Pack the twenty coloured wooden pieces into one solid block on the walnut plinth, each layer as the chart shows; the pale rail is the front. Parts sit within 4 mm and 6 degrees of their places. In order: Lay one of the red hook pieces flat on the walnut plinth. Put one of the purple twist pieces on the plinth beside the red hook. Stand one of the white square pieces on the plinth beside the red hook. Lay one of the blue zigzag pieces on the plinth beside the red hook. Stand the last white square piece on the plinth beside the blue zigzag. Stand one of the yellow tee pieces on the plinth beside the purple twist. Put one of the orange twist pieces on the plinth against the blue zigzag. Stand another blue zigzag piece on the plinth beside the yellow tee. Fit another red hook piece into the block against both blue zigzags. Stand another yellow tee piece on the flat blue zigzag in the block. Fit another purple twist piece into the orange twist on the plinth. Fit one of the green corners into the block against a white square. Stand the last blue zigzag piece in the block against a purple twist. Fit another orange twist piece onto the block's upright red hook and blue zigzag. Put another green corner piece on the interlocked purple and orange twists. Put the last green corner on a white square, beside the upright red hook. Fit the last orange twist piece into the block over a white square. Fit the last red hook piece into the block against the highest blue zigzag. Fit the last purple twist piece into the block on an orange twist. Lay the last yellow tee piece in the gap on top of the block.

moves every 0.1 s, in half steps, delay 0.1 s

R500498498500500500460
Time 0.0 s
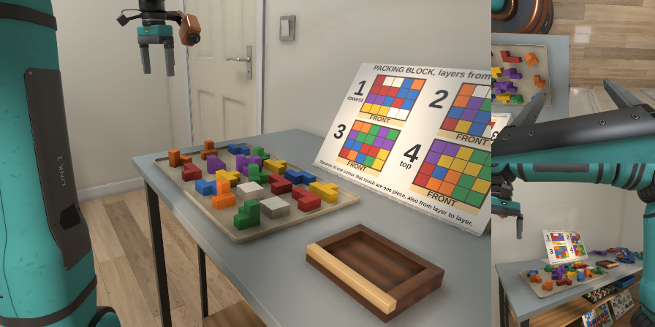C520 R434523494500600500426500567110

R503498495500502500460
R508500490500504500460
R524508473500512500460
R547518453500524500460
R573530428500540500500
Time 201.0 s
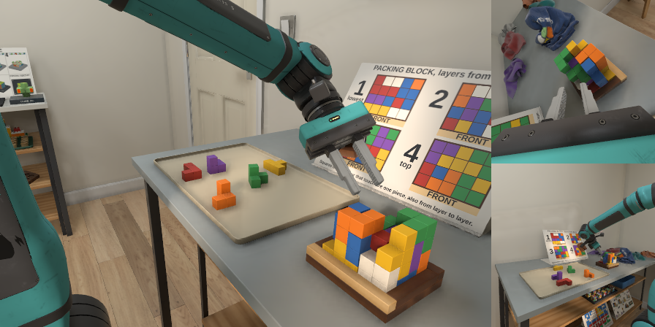C520 R545553366537568436409539488027

R451512582536568449500
R451512582536568449500
R451512582534570449500
R451512582532570450500
R451512582530570450500
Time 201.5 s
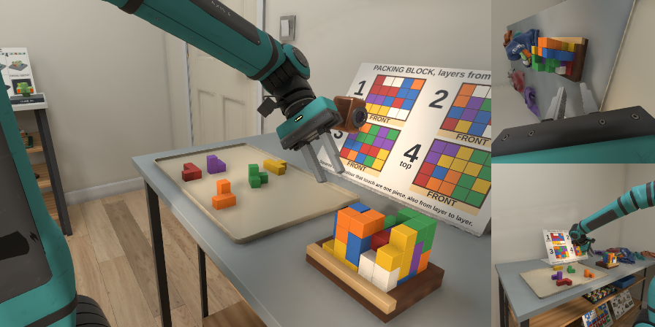C520 R536556383532571437437566542027

R451512582530572450500
R451512580527572448500
R451512580526572449500
R451512580524572449500
R453512581522574449500
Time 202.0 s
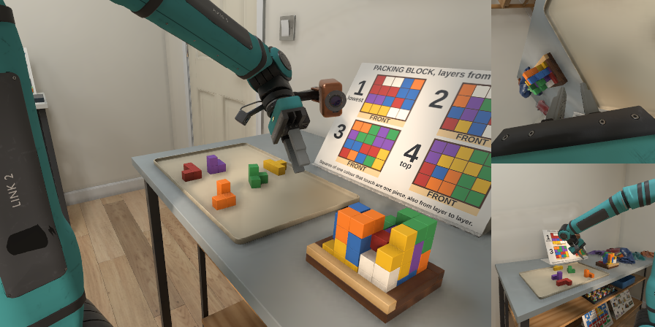C520 R526559400526573436495567574027

R453512581522574449500
R453512581519574448500
R453512581517574446500
R451512580515574447500
R451512580513574447500
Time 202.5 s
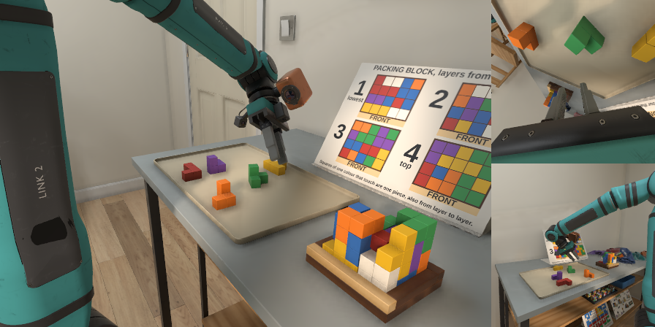C520 R516562417520573435557546568027

R453510579511572447500
R455510577509570448500
R458510572507564450500
R465510557507552458500
R473512543505540469500
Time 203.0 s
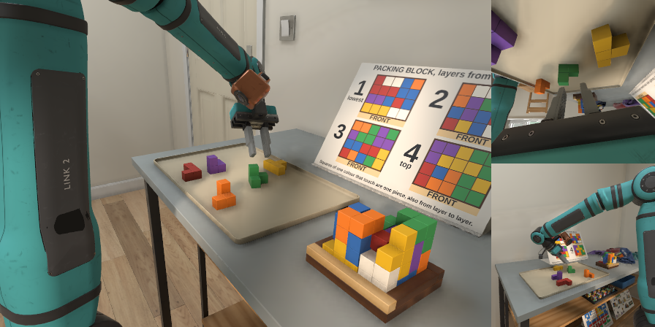C520 R507564434514571431594511531027

R486516523503524481500
R494520511
R498514502
hold
hold
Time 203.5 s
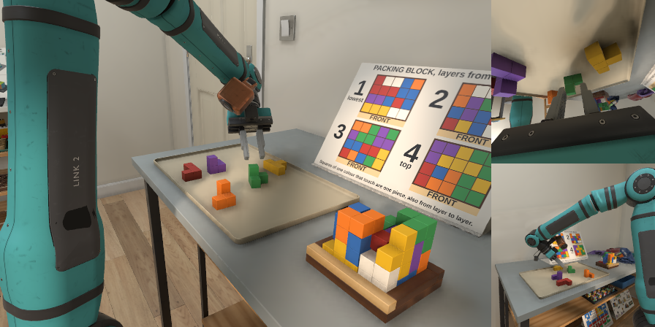C520 R504568438513570430598500518027

hold
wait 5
R501498496500502500523
R501502494
R503510485
R504522475
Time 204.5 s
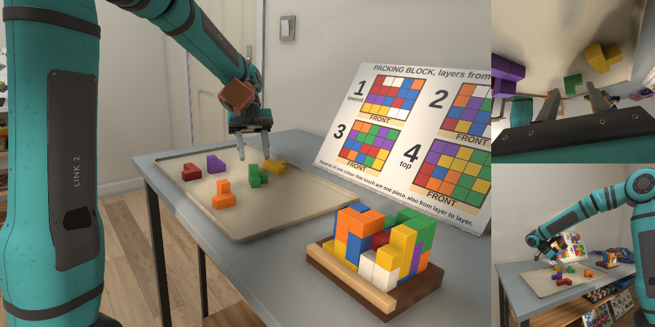C520 R504568438512571430599500517050

R505534460
R506542454
R507536460
R505526473
R502512486
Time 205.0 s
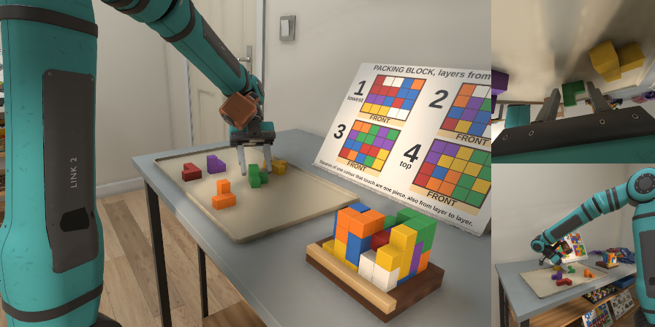C520 R505575431512570430599500517050

hold
hold
hold
R500498498500498500460
R500498498500498500460
R500498498500500500460
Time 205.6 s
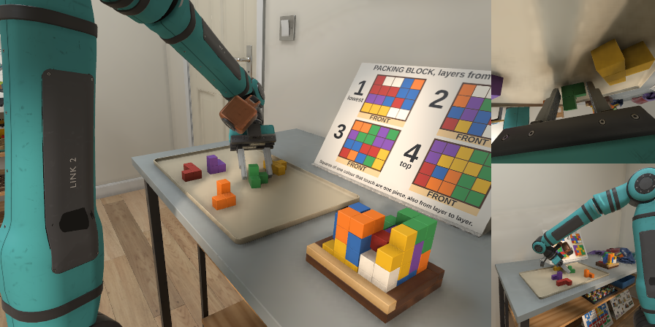C520 R506577430512570430599500517049

R500498498500500500490
R500496498500500500490
R500496498500500500490
hold
hold
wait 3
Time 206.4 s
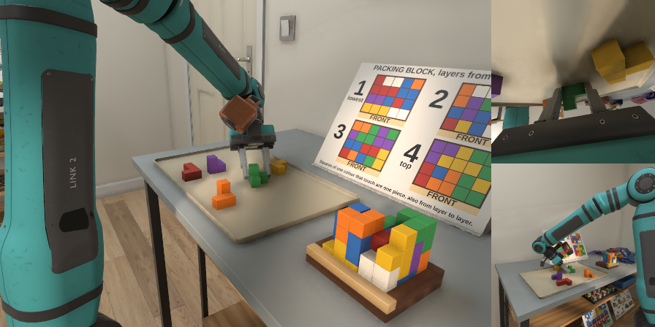C520 R506576430512570430598500517043

R499488496
R503478491503502504500
R507468472504504513500
R516466451507508527500
R524462419512512545500
R532456395518516558500
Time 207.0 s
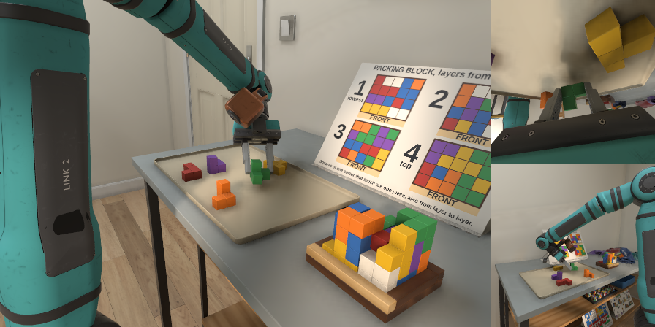C520 R507572425504573432598509515043

R536452382529516562500
R536452384535516561500
R537452388542514554500
R538452392545510549500
R538452394550510542500
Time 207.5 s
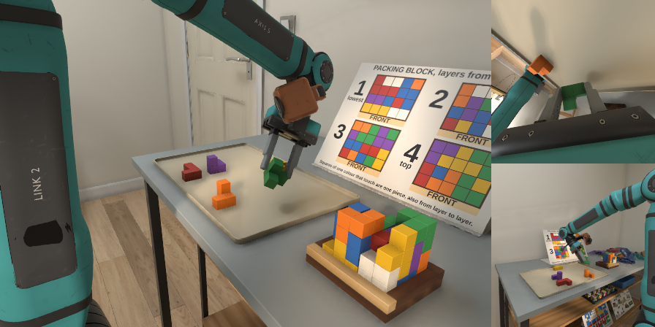C520 R514564404467579449589544511043

R539452398555508535500
R541452399560508528500
R541452399563506521500
R545452397564506515500
R547452396566506507500
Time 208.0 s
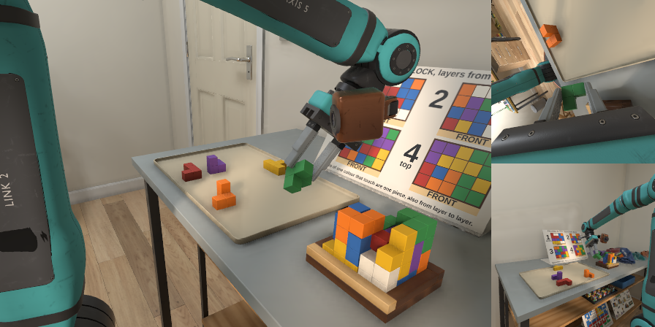C520 R523553380443581490576557530043

R549450396567506500500
R550448394569506490500
R552446393568504484500
R556448389567504476500
R558450388565506468500
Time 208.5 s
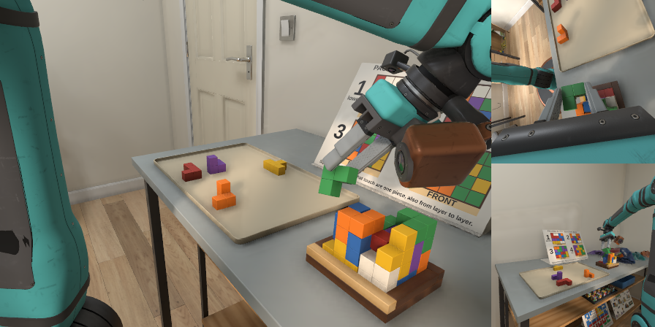C520 R534543358446577533579534551043

R552470404553506468500
R538498426540506473500
R521520458521502482500
R509528480
R501520494
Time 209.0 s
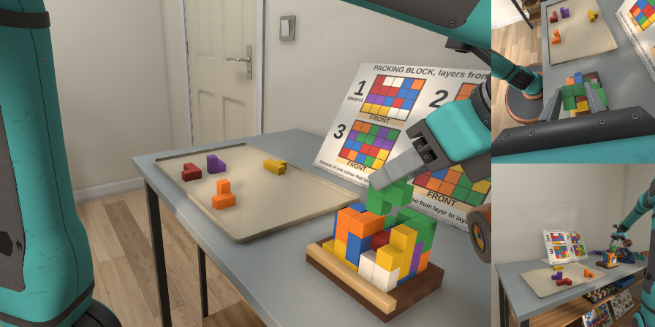C520 R543540341461571559584501554043

R498512498500500500500
hold
hold
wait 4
R494496501
hold
